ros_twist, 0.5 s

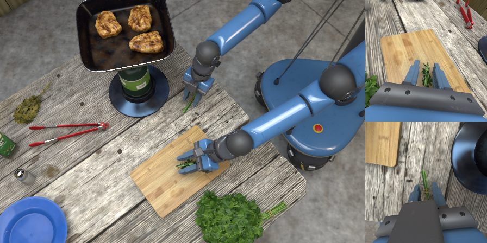R 687 4 26, 31 12 -94, 58 -81 9, 32. L 806 224 42, 75 -19 -63, -25 -97 0, 35. Camera 902 570 1203, -12 -39 -91, -93 37 -4

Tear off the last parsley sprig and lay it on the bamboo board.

right_twist: {linear: {x: -0.092, y: -0.020, z: 0.098}, angular: {x: 0.00, y: 0.00, z: 0.00}}
right_gripper: {position: 0.032}
left_twist: {linear: {x: -0.080, y: 0.017, z: 0.091}, angular: {x: 0.00, y: 0.00, z: 0.00}}
left_gripper: {position: 0.035}
